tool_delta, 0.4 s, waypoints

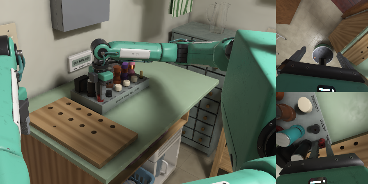R -124 594 1023, -1 100 0, 69 0 -73, 23. L -250 407 461, 0 100 0, 14 0 99, 110. Base. Camera 1572, 3 49 87, 100 -6 0

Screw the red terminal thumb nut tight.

R499501499500500511477 L500500500500500500500
